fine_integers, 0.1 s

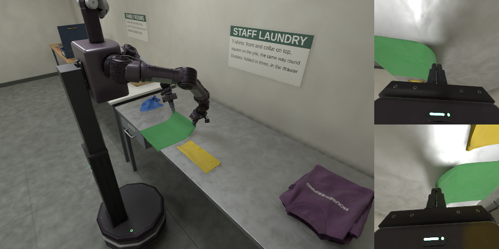R 543 -132 891, -3 47 -88, -100 0 4, 2. L 539 138 890, -3 -47 -88, 100 0 -4, 2. Base. Camera -227 -1152 1693, 48 69 -54, 81 -59 -4
54335,-13152,89051,-19521,19702,5259,190,53932,13769,89038,19538,19621,-5299,192,0,0,0

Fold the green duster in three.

53565,-13098,89145,-19532,19590,4927,412,53362,13809,89132,19574,19540,-4948,334,6,11,-4
